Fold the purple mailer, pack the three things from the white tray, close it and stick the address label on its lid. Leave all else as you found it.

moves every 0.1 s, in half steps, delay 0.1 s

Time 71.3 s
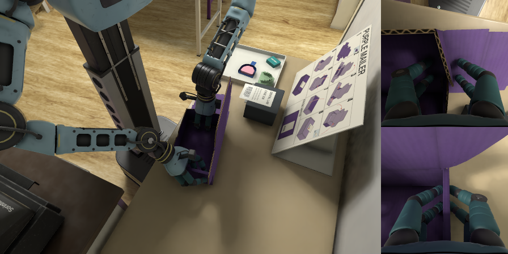C556 R500675325566573482474500403002t519494630i519512630m481512631r481493630e404590320 L507679381500600500529500596043t518530631i519470631m481470631r481530631e537583437

R500504500e512484518 Le481482495
Re510488517 Le484484495
Re508492514 Lt501501500m500499500e485486494
Re507494512 L499500503e488490495
Le492494498
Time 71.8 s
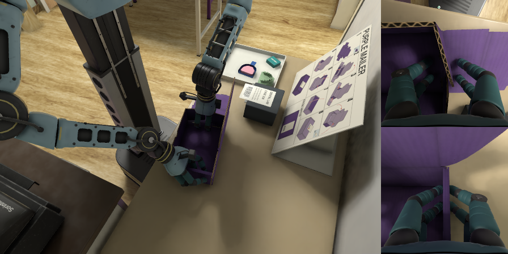C556 R500675325566573482474500403002t519494630i519512630m481512631r481493630e405587323 L507679381500600500529500596043t519530631i519470631m481470631r481530631e534579436

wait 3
L500500500
Lt499500500
hold
hold
R501506497501502497500 L499478503r500499500
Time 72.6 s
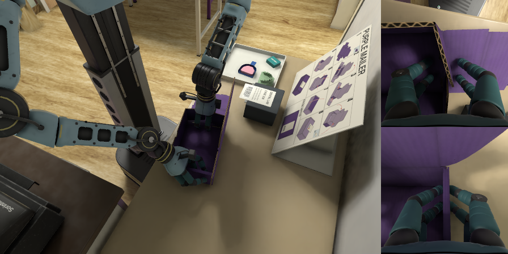C556 R500675325566573482474500403002t519494630i519512630m481512631r481493630e406587323 L507679381500600500529500596044t518530631i519470631m481470631r481530631e533579436

L499456503
R501508497 L500438500
Rt500523486r500536470 L501430502500506500500
L502416508499530498500
L501410518496562497500e544434517
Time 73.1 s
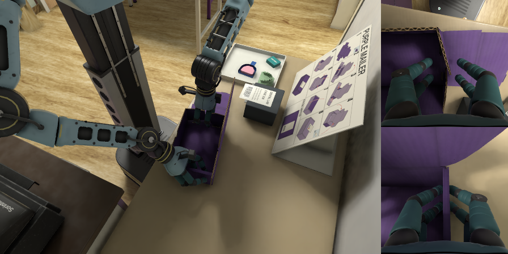C556 R500675325566573482474500403002t519493630i519512630m481512631r481493629e405587323 L507670381500600500531500595044t518530631i519470631m481469631r481530631e538573438

L504426537490592494500e546432529
L506454552484610493500e545436539
L507478562479620491500
L507492567479624491500
L508498569478626489500e532476578
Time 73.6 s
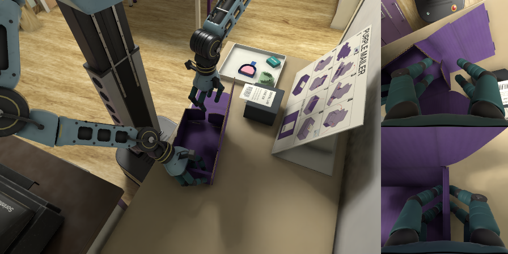C556 R500675325566573482474500403002t519493630i519512630m481512631r481493629e406587323 L508658389502599489583505555044t518530631i519470631m481469631r481530631e547561446

L508500569478626489500e527494597
L513502568475626484500e519512620
L516504566474624478500e510516625
L521506566470622471500e499516631
L523508565467620466500e491512636
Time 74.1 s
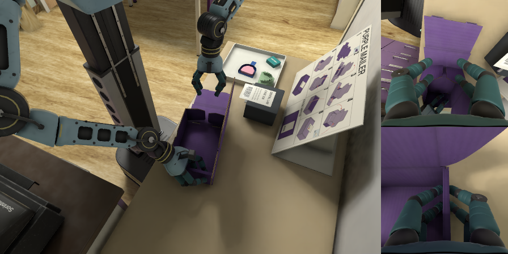C556 R500675325566573482474500403002t519493630i519512630m481512631r481493629e406587323 L510659402495596473596497471044t518530631i519470631m481469631r481530631e551562469

L525508566465618462500e482506632
L526512568464618460500e476498621
L527522570463616459500e472494607
L527536574460614453500
L528558578457612448500
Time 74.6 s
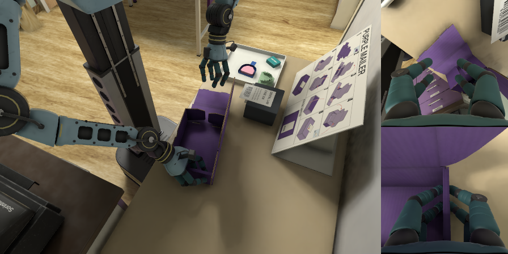C556 R500675325566573482474500403002t519493630i519512630m481512631r481494629e406587323 L515661415490589456540463416044t518530631i519470631m481469631r481530631e546562492

L523572583457604448500
L514558566470574462500
L505534543484542479500
L502514520
hold
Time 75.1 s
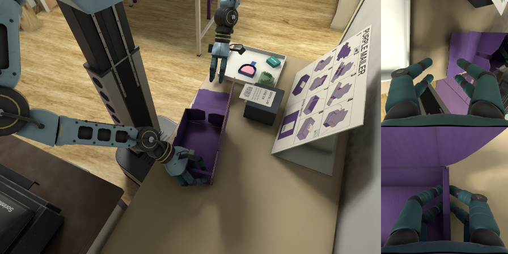C556 R500675325566573482474500403002t519493630i519512630m481512631r481494629e406587323 L519671427485581443480441422044t518530631i519470631m481469631r481530631e540565502

L500502500
hold
R499508494507502496500e493508508 L503500496t500489500i500511500m500511500r500489500
R497508490523502492500e487504505 L503500494t500493499i500511498m500511498r500489498
R496508484535502489500e488498500 L504500491500502500500t500497500i500503500m500504500r500496500
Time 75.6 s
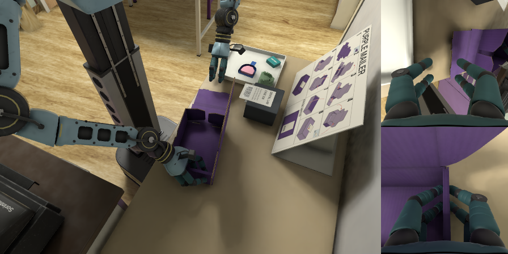C556 R500675325567573483474502404002t519493630i519512630m481512631r481494629e405587323 L519672428485581443479441422034t518525631i519474631m481474631r481525631e540565502

R495508482541500487500e494492494 Lt500496500i500504500m500505500r500496500
R496508484539500488500t499523487i500464475m500460469e502490492 Lt500489497i500514496m500515495r500485496
R497508486533502489500 L499498498t500496500i500503500m500504500r500497500
R497508490523502492500 L494498481492500502500t500493498i500511497m500512497r500489497
R499508494 L483498450478500505500t500503502i500495502m500495502r500505502
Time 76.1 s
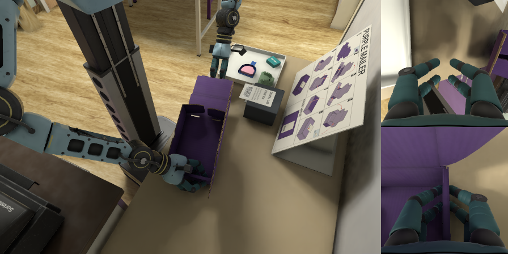C556 R500675322571570501475527407002t519493630i519512629m481512631r481493629e405584321 L520672427484581443478441422015t518517630i519485629m481485629r481514629e541566501

L477500426466500510500i500496502r500505502
L477504417462500510500
R500506500496502500500 L482498430468498509500
R502506503489502501500 L487482448
R502506508477500504500 L487462457
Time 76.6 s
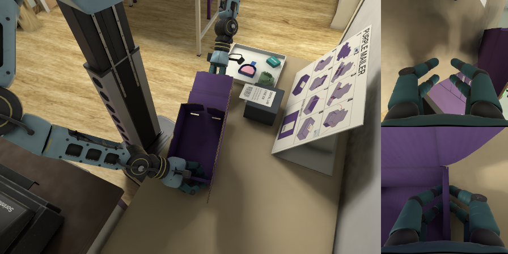C556 R500675322572569503475530408002t519493630i519512629m481512631r481493629e405584321 L516671413479566428482425436021t518519631i519482631m481481631r481519631e533578502

R504508511464500509500e475546546 L487446452
R503508514457500510500i500464476r500537469 L482436439
R502508512457502510500 L479432425
R503508510462502510500t500525483i500463474m500461471r500536472 L476438412t501500500
R501508506465502508500 L474450404
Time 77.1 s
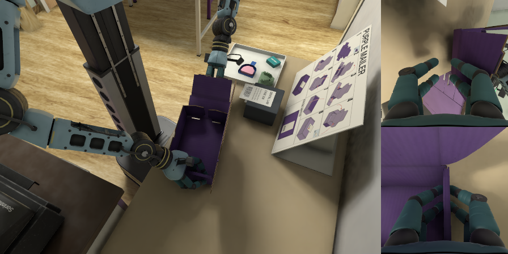C556 R500675324568573487474506404002t519493630i519512630m481512631r481493629e401591328 L513660401480564426483423438021t518519631i519481631m481481631r481519631e540574495

R501508502467502507500 L476464415e526502428
R500508500467502507500 L479478434t500501500e514506447
R499506498473502506500 L487488459e507506467
R499506498481500504500t499523485i500462473
hold
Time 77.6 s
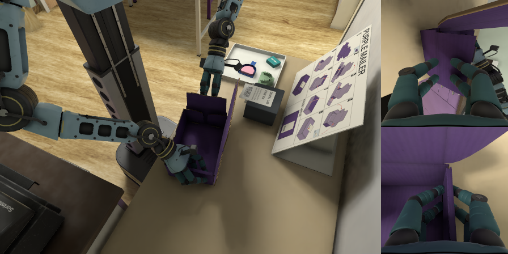C556 R501675325564572471473486405002t519495629i519514630m481511631r481493630e401595334 L509654387480564426483424438021t519518631i519481631m481481631r481519631e543574485

hold
Lt500502500
Rt499521487i500460472
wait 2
L497500499
L496498497
hold
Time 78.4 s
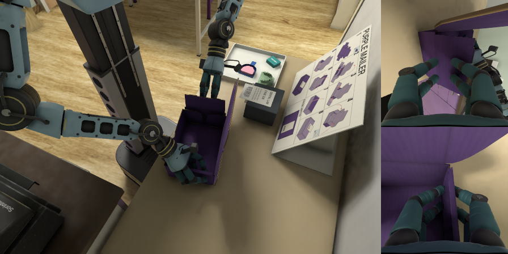C556 R501675325563571470473484405002t519496629i519514631m481511631r481493629e401596334 L509654386480564426483423438022t519519631i519481631m481481631r481519631e543574484

hold
L499500498
Lt499501501
hold
L497502499
L493512495500496500500
R498506497497498499500 L486524492499494498500
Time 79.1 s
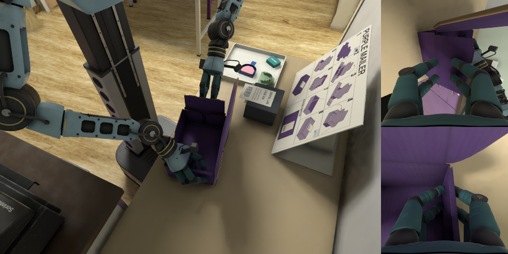C556 R501675325563571470473484405002t519496629i519514631m481511631r481493629e401596334 L508654386480564426483423438022t518520631i519481631m481481631r481519631e543575484

L485530485498494492500
L488530482496496484500t501500500
Rt499520488i500460471m500461470 L492526477496498477500t501499500
L493524474498498471500
R498506497500498500500 L497520474508496466500
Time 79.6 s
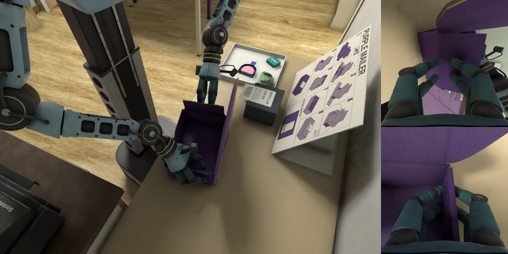C556 R501675325564571470473484405002t519495629i519514630m481511631r481493629e401596334 L507659383487564424478424439022t519519631i519481631m481481631r481519631e538583483

R498506497502498499500 L499516473521494459500
R498506497506498499500 L504510475536488450500
R498506497508498498500 L507508480550482445500
R498506497510500497500i500459469 L510508485555476442500
R498506497511500496500 L511512491557472441500r500498500
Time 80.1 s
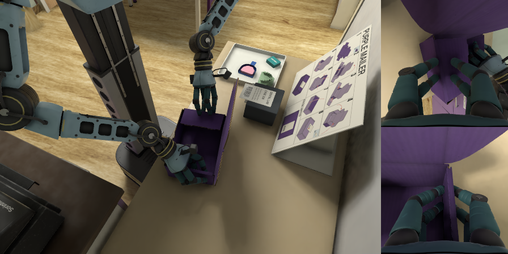C556 R501675325565571473473488404002t519495629i519514630m481512631r481493629e401595333 L508662379513577438463445425021t519519631i519481631m481481631r481521631e538585466

R498506497512500498500 L514518492554470440500
R498506497512500498500 L514524492550466442500r500496500
R498506497512500498500 L514530492545464445500
R498506497512500498500t500523487i500462471r500535473 L515534494538466449500r500494499
L513534499524476457500
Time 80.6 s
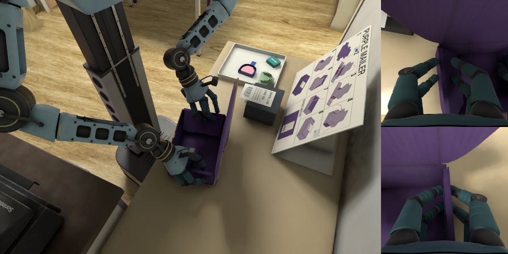C556 R500675324566572479473497404002t519493630i519512630m481512631r481494629e400593331 L511667377554580472469488406021t519519631i519481631m481481631r481522632e524592444

L514534504511486466500r500494499
L510526506502494478500r500494499
hold
L506508506
Lr500493498
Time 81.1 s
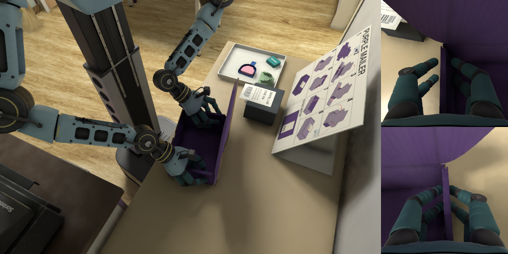C556 R500675324566572481473499404002t519493630i519511630m481512631r481494629e401593331 L513671377570570483476499403021t519519631i519481631m481481631r481521632e516595438

hold
Lr500492498
L503504505t500494500i500505500m500504501r500497500
L501504506501500497500r500499500
L501504506500500496500t500494500i500505500m500505500
Lt500499500i500505500m500506500
